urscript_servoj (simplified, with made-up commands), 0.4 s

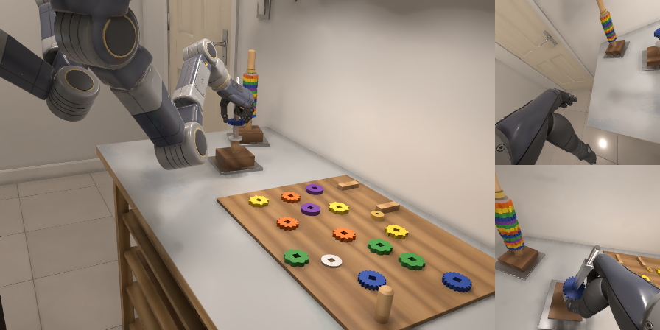R joints 11 42 -27 80 -11 -88 79, 641 -205 143, 30 21 -93, 53 -85 -2, 28, tips 15 17 124, 14 75 125, 6 45 63, -10 42 56, -22 41 51. L joints -53 62 61 113 -45 -97 -37, 489 163 240, 0 0 -100, -100 0 0, 96, tips 15 12 123, 21 -106 124, 4 -106 125, -13 -107 122, -28 -104 102. Torso joints 560. Base. Camera -504 -727 501, 86 36 -37, 40 -91 5
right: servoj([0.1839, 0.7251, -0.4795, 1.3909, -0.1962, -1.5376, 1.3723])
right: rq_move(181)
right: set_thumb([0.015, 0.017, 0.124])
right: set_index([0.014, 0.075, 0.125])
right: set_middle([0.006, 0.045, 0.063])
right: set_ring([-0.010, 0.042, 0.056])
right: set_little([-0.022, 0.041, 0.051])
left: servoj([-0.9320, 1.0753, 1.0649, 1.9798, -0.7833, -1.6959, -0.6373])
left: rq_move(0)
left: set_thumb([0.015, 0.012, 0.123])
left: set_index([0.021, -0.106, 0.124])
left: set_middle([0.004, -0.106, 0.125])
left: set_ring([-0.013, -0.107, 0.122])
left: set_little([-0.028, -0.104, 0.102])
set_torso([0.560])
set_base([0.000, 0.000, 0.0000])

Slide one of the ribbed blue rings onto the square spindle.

right: servoj([0.1874, 0.6599, -0.4872, 1.3540, -0.2263, -1.4447, 1.4038])
right: rq_move(219)
right: set_thumb([0.015, 0.021, 0.124])
right: set_index([0.015, 0.071, 0.125])
right: set_ring([-0.011, 0.043, 0.056])
right: set_little([-0.021, 0.041, 0.052])
set_base([0.000, 0.000, -0.0003])
